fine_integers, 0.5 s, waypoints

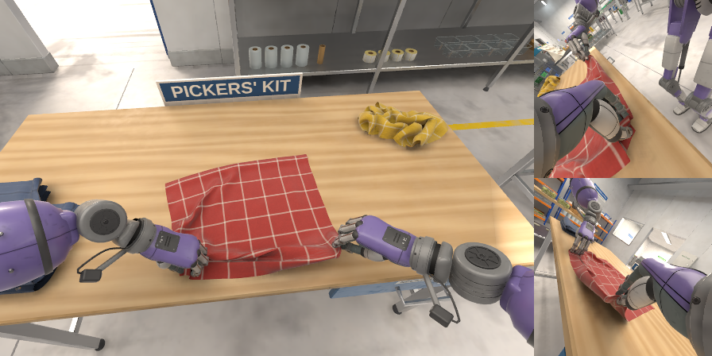R 328 -185 872, 32 39 -86, 55 66 50, 0, tips 15 44 124, 22 56 127, 5 44 122, -12 47 122. L 322 150 815, 0 -1 -100, 13 99 -1, 15, tips 15 -27 125, 21 -58 125, 4 -57 125, -12 -56 122. Base. Head -5 52. Camera 123 -7 1382, 61 -5 -79, -9 -100 0
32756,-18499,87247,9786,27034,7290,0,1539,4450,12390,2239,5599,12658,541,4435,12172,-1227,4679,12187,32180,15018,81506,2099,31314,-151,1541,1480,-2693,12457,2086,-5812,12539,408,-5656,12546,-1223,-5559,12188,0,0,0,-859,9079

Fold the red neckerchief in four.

32779,-18496,87239,9787,27037,7290,0,2063,8096,10154,1873,2857,11330,488,4015,11828,-1229,4683,12192,32040,14782,81126,1954,31349,-77,0,1458,-3616,12438,2092,-4829,12481,397,-4978,12502,-1224,-4804,12193,0,30,-2,-888,9065
